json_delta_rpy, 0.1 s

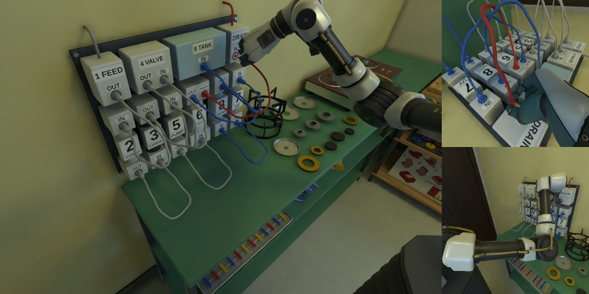R 536 -575 1176, 49 -63 -61, 55 76 -35, 4, tips 16 34 124, 16 59 125, 7 46 62, -10 43 56, -22 42 51. Base. Camera 436 169 1481, 17 -72 -67, -97 -24 1

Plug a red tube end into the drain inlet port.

{"arm": {"position": {"x": 1.2, "y": -0.9, "z": -0.2}, "grip": 0.00}}
